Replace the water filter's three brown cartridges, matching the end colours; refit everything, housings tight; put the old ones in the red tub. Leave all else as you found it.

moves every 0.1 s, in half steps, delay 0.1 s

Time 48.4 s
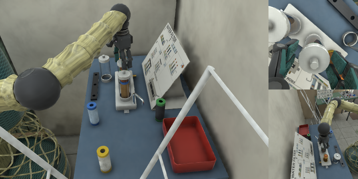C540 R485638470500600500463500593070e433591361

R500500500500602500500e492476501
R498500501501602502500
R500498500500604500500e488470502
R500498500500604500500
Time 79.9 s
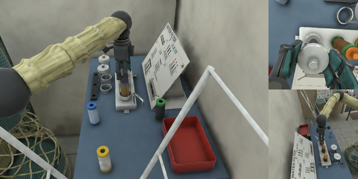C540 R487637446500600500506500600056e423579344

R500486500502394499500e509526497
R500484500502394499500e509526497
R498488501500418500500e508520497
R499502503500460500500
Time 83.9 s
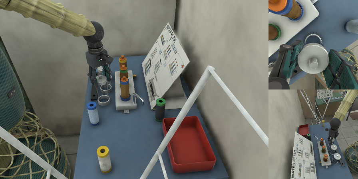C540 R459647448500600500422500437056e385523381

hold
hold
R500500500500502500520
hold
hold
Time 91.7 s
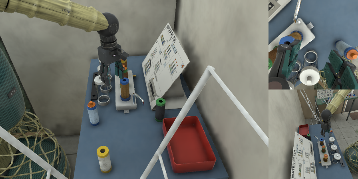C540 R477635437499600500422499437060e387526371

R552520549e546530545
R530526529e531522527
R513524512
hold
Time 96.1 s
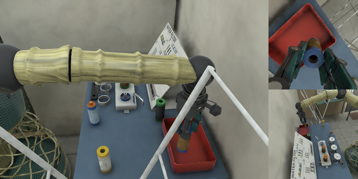C540 R542643366500600501422500438037e422570355

R499554503e507518489
R499534503
R498520501
R499508503
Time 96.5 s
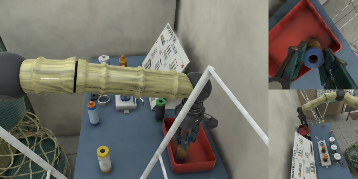C540 R542654366500600500422500438037e424574353

hold
hold
hold
R500500500500500500500
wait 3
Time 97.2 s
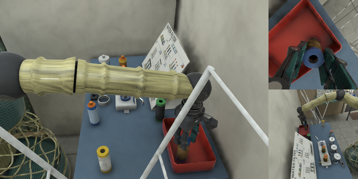C540 R542654366500600500422500438037e424574353

hold
R500498500
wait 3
R499500503500500500514
hold
hold
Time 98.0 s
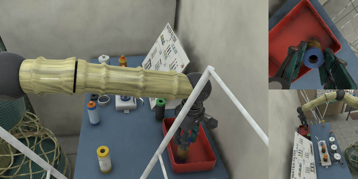C540 R542654366500600500422500438037e424574353

R500498500
hold
R500486500
R499470503
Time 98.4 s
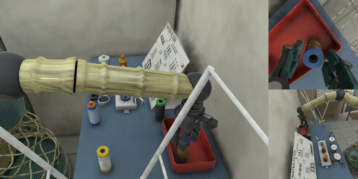C540 R542654366500600500422500438051e424574353

R492452507
R480446514500500500509
R450454527
R421468540e444426476
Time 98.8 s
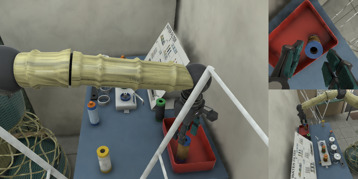C540 R540645367500600500422500438053e421569354

R405482548e436424472
R404492551e437430479
R402498553e441438484
R401500554e442444487
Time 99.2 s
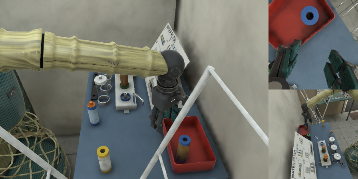C540 R522641377501600500422501438060e408553349

R400502552e446448492
R402504551e447452496
R402504553e449454500
R402504553e451456501
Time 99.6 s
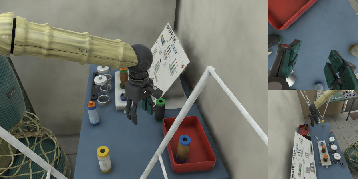C540 R500642388501600500422501438060e395541347

R402504553e452460503
R402504551e452462507
R402504551e452464509
R402502553e455464510
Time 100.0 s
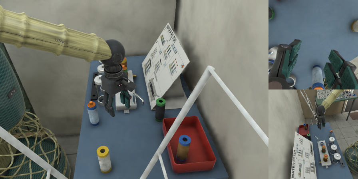C540 R479643399501600500422501438060e384531348

R404504553e456468514
R409504549e459470515
R428502537
R452500526
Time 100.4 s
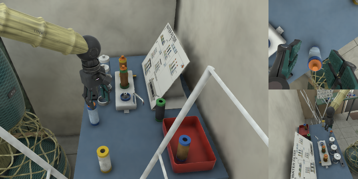C540 R459644410501600500422501438060e374523352

R476502515
hold
hold
R500500500
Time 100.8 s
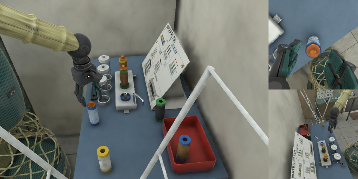C540 R452644413501600500422501438060e371521354

hold
R500510500
R500522500
R500536500
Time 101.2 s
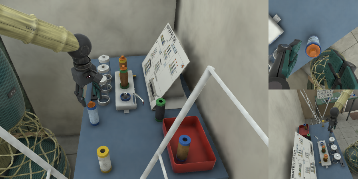C540 R452645413501600500422501438060e371521354

R500544500e527514505
R498540501
R500530500501500502500
R501514502
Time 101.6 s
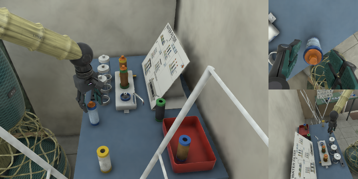C540 R452653413500600500422500438060e376523355

hold
hold
R498500501499500498467
R500500500
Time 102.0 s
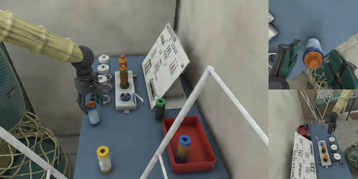C540 R453655413499600500422500438060e377524355

hold
hold
R500498500
R500482500
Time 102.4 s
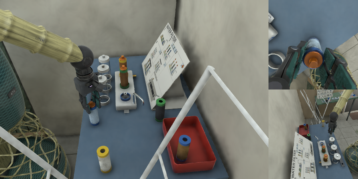C540 R453655413500600500422500438038e377524356

R501464504
R517446517
R537438535e505500513
R557444556
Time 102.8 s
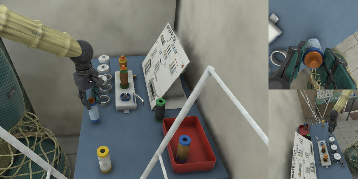C540 R454648415501600500422501438038e374522356

R569454566
R576462572
R577466574e554522555
R577472574
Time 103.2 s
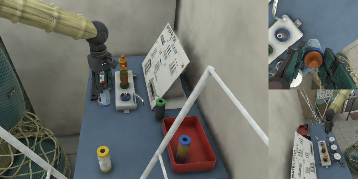C540 R468637428500600500422500438038e382524365

R575478570
R562490562
R545504545
R525520523
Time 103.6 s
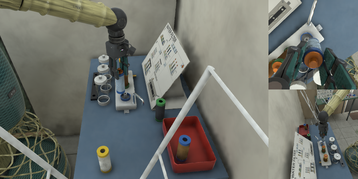C540 R484633443499600500422499438038e393529378

R508530505e520516501
R500524500e512510493
Re503502497
hold
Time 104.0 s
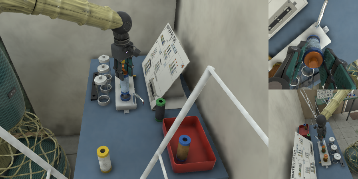C540 R487638446500600500422500438038e398533380

hold
hold
R498502501
R498504501
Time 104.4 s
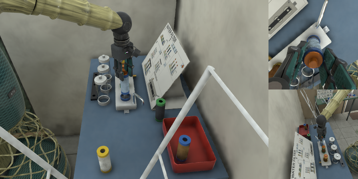C540 R487638446500600500422500438038e397533380

R498508501
R498510501
R500512500
R500510500
